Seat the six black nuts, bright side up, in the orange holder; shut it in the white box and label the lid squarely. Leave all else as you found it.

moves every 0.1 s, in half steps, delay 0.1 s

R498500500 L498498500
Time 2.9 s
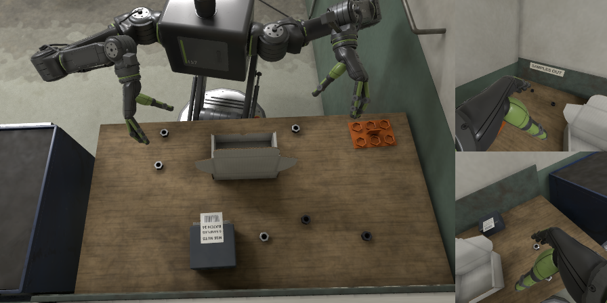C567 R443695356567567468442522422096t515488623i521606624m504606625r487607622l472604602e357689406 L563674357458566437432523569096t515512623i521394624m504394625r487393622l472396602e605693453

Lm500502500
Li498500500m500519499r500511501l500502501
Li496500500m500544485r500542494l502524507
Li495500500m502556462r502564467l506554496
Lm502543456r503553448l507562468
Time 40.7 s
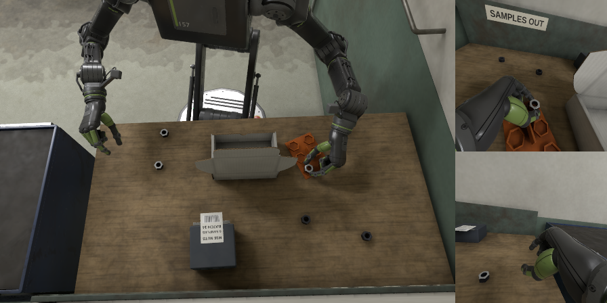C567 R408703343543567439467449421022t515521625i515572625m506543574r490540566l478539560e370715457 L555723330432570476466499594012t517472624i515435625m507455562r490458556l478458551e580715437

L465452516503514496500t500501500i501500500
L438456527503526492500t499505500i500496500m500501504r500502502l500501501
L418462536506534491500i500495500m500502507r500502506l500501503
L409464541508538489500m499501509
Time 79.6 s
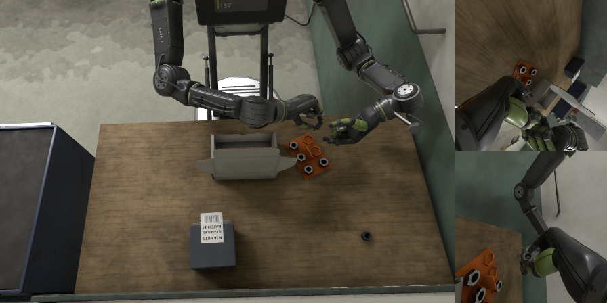C567 R557700358567568469562472574009t516530624i515564625m507545563r490543556l478542551e450692390 L564700347401489492507408538022t515479624i515427626m506456574r490459566l479461559e598715429

R500510498538538501500 L447468441469494461500
R500510498538536501500 L469478431469494467500
R498510500540536501500 L495490418466494475500
R498512498540538501500e486502502 L513498408464494479500
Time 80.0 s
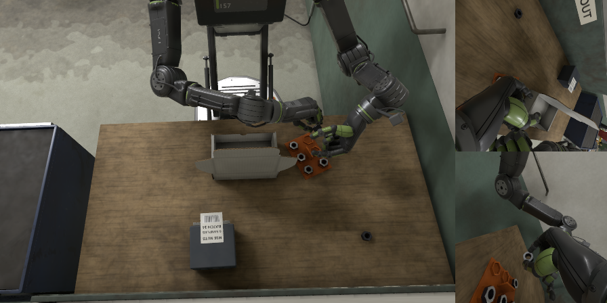C567 R557703357559577475578455543009t516530624i515564625m507545563r490543556l478542551e447695392 L552694334402516488480421558022t515479624i515427626m506456574r490459566l479461559e596710419

R498510498540538501500 L522502406466494479500
R498508498540538499500 L522500408470494476500
R496510498540538499500 L519494416475494468500
R496512498540538501500 L513486424479494462500
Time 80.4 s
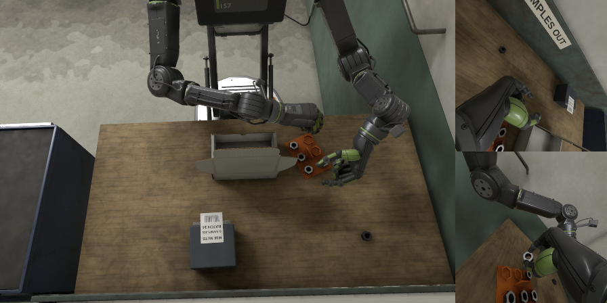C567 R557706357552584485585448504009t516530624i515564625m507545563r490543556l478542551e445696392 L557695313406529480466442574022t515479624i515427626m506456574r490459566l479461559e592703410

R496510498540536501500 L505482432485494458500
R498510498540538501500 L503480440489492452500
R498510498540538501500 L511488450493490452500
R496510498540538501500 L519502458495488458500
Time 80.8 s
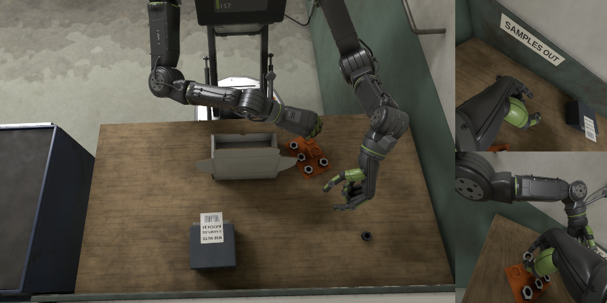C567 R556709356549587498581453466009t516530624i515564625m507545563r490543556l478542551e445699394 L559693297421554471448466578022t515479624i515427626m506456574r490459566l479461559e589693400

R496512498538538501500 L533522469497488464500
R498512498538538501500 L546538477496488470500
R498512498540536501500 L560554483496488478500
R496512498540536501500 L566568489496488482500
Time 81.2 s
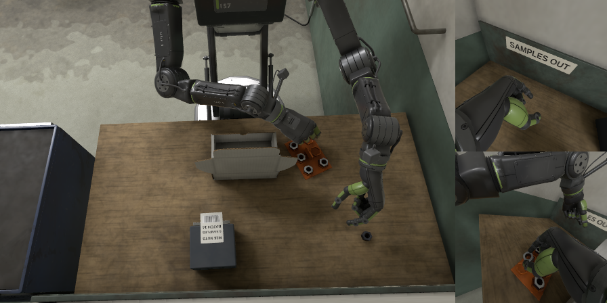C567 R556712356550586510568469433009t515530624i515564625m507545563r490543556l478542551e449703397 L567698289441572464435484574022t515479624i515427626m506456574r490459566l479461559e588688397

R494514498538536501500 L570572491494488482500
R496514498536534501500 L566568491494488482500
R496522500526524500500 L552552493496490486500
R496526502514514500500 L536538497498492490500
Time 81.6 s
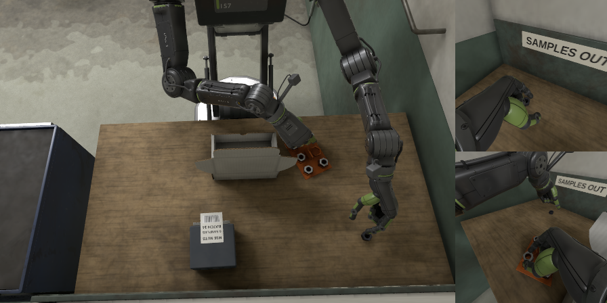C567 R556716355553582523547493412009t515530624i515564625m507545563r490543556l478542551e454706399 L583713286455578457427496569022t515479624i515427626m506456574r490459566l479461559e590691400

R496526502506508500500 L518520500
R498520502502502500500 L504504502
R498510502
hold
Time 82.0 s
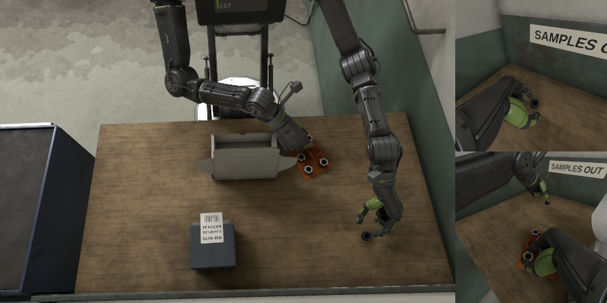C567 R556721355555580525541500409009t516530624i515564625m507545563r490543556l478542551e455708401 L589719285460580455425500566022t515479624i515427626m506456574r490459566l479461559e590692400

hold
R502506504
R506506504500498502500
R506508504
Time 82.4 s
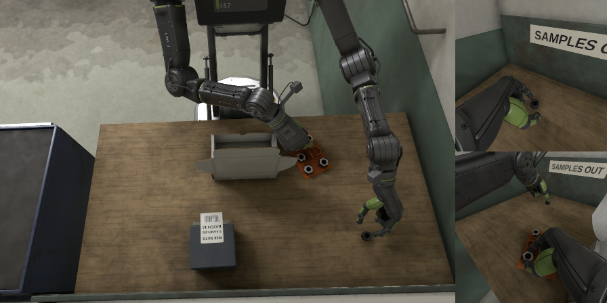C567 R556721355555580525541500409009t516530624i515564625m507545563r490543556l478542551e455708401 L589719285460580455425500566022t515479624i515427626m506456574r490459566l479461559e590692400

R502512502
R500514502
R500514504
Rt499514496
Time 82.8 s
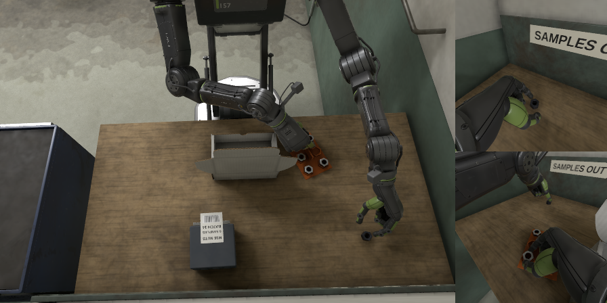C567 R557722355555580525542499409009t516530624i515563625m507545563r490543556l478542551e456708401 L588719285460580455425500566022t515479624i515427626m506456574r490459566l479461559e590692400

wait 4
R498508506
hold
hold
R498506506t499511497i502490497 L502504494
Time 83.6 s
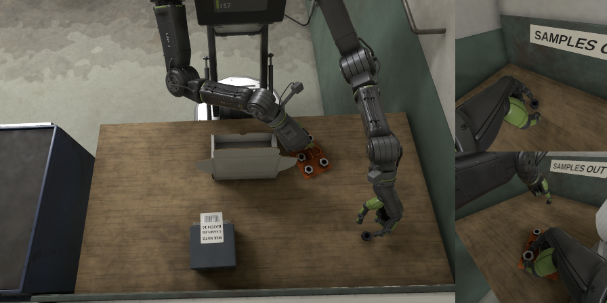C567 R557722355555580525542499409009t516530624i515563625m507545563r490543556l478542551e456708402 L589719285460580455425500566022t515479624i515427626m506456574r490459566l479461559e590692400

R498504506t500504499i501497499 L504514488500502500500
Rt500499500i500501500 L504522482500504500500
R500500502t500497500i499503500 L506526480500504498500t500495500i500506500
R500490502t500496500i499504500 L504522488
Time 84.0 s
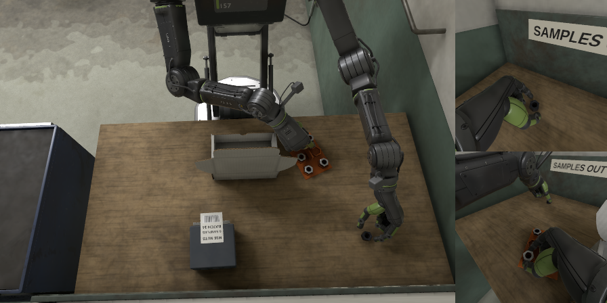C567 R557722355555580525542500409011t516529624i516565625m507545563r490543556l478542551e455708402 L590723282459580456426499568022t515479624i515427626m506456574r490459566l479461559e587690398

R498474504i500503500 L500512498
R498456508502500490500t500497500i500501500m500500501r500500501l500500501 L500504502498500500500t500496500i500506500
R498446512504500478500t500496500i500504500m500499505r500498504l500499504 Li500506500
R496448518509500464500m500498507r500499503l501497504e478518516 Lt500496500i500506500
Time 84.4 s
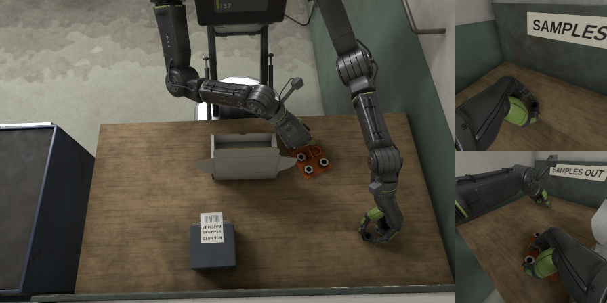C567 R557716356558577526542499409017t516525624i515568625m507545563r490543556l478542551e455707401 L591726280459580456427500568012t516473624i516435626m506456574r490459566l479461559e585688396

R494450524511502454500t499497500m500498507r500498506l500499504 Lt500499500i500503499
R494452526513502448500m499500506r500499505e473538536 L496498504t500494499i501507498m500500499r500500499
R496452526513502446500m499501504r500500504l500500502e470530530 L496496504t501488497i502512496m500500497r500500497l500500497
R498452526513502446500m500500502r500500502e475528532 L498484504t501485495i502514495
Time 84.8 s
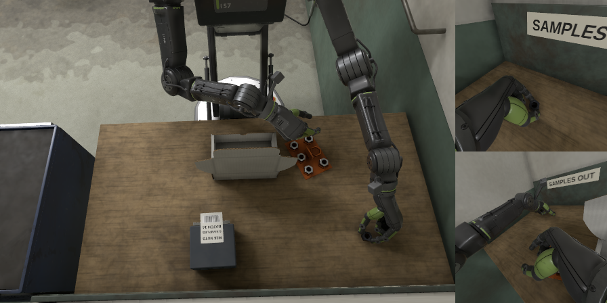C567 R556704361581550531539493408021t515522624i515572625m506543572r490540563l478540556e450713407 L590726280459580456427500568011t516473625i515437626m506456574r490459565l479461559e585688396

R498452526511502448500m500501502r500500502l500500502e479524532 L498468506500500502500t501486496m500500497r500500497
R498452526511502448500l500500502e482518528 L496460524500500516500t501485496i502515496m500500497r500500497l501499498
R498454526511502448500r500500502e490518526 L491462546498498530500i502514496m500500497l501499498
R500462524511502458500e498516524 L489468566497496542500m500500497r500500497l501499498e553548559
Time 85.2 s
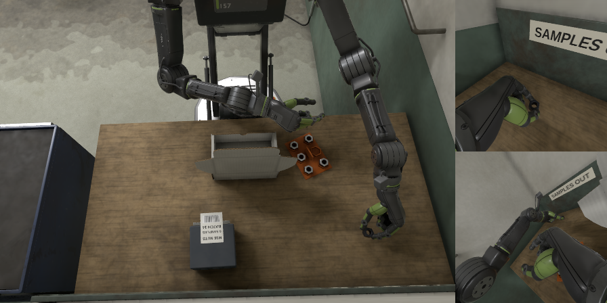C567 R556692366594512532534487407022t515521624i515572625m506544574r490540565l478540558e445719413 L590720283453576455427494568010t516472624i515438626m507456570r490460561l479460556e588689398

R500474516506502472500l501500501e502510514 L485472578497496552500m500500497r500500497l500500498
R500484510502500484500 L483474584495498556500
L481478584495498558500m500500497r500499497l500500498
Rl500499501 L481478582495498558500
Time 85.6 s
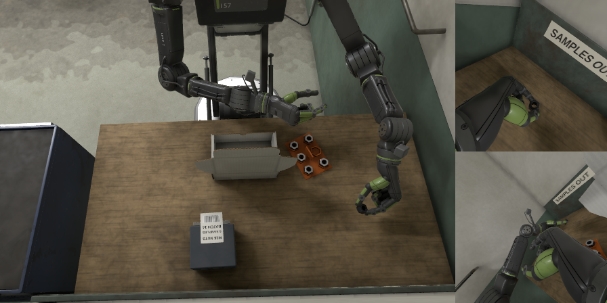C567 R556687368595494531530485406022t515521624i515572625m506544574r490541566l479540559e445721417 L586714300430552451431470566009t515471624i515438626m507456567r490460559l479460553e598701412

L481476582495496558500m500500497l500499498
L481478582497496558500
L481478582497498558500m500499498r499499499
L479478582495498558500
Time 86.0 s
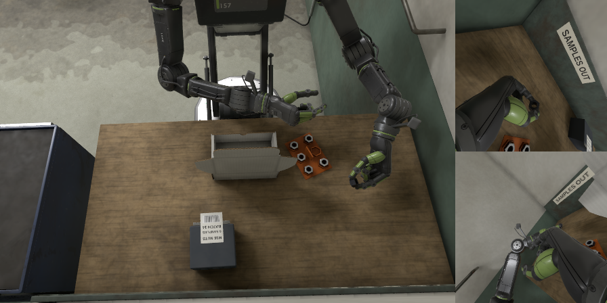C567 R556687368595494531530485406022t515521624i515572625m506544574r490541566l478539560e444721417 L582709317417518447447446565009t515471624i515438626m507456564r490459557l478459551e602712429

L477478582495498558500
L477478582495496556500
L477478582495496556500
L475478582495496558500
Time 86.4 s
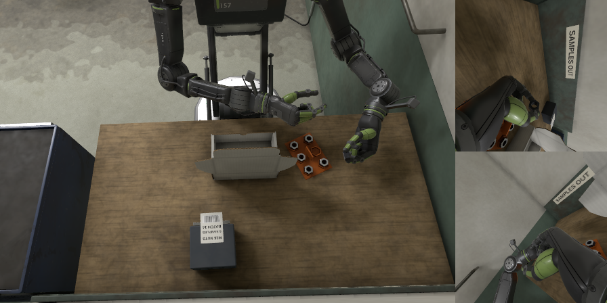C567 R556687368595494531530485406022t515521624i515572625m506544574r490541566l478539560e444721417 L577703334419481445472431566010t515471624i515438626m507455563r490458556l478459551e597722446

L475478582495496558500
L475478580495496556500
L473476580493498556500
L473476580493498556500e435512581
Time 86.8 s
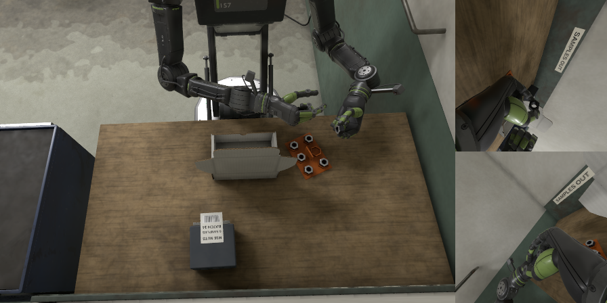C567 R556687368595494531530485406022t515521624i515572625m506544574r490541566l478539560e444721417 L572697352437447444500427569010t515471624i515438626m507455563r490458556l478459551e584730464

L475478576495498554500e459498589
L479480562495498544500e477490576
L483486546498498530500e483490556
R498498500 L490492524498498516500e490496528
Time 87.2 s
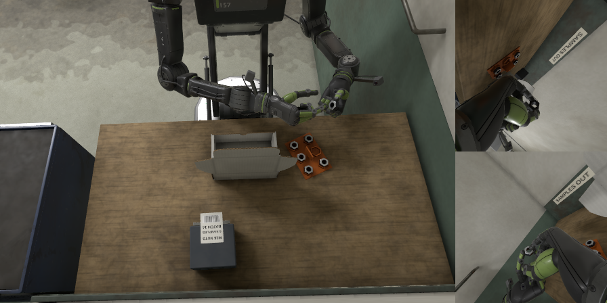C567 R556687369595494531530485406022t515521624i515572625m506544574r490541566l478539560e444721417 L569692366461426445524434571010t515471624i515438626m507455563r490458556l478459551e574730481

Le496500508
hold
hold
hold
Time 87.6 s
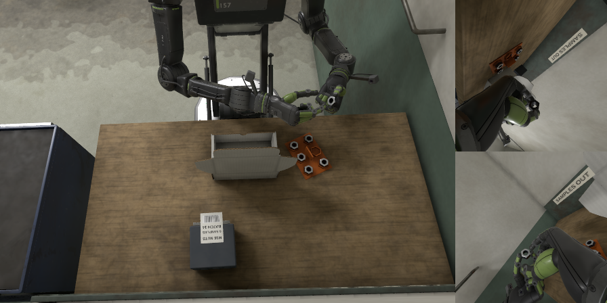C567 R556687368595494531530485406022t515521624i515572625m506544574r490541566l478539560e445721417 L568692368465424445527436572010t515471624i515438626m507455563r490458556l478459551e573729485

hold
R508496498
R520494494
R530494490
R534496489t500505500i500496500
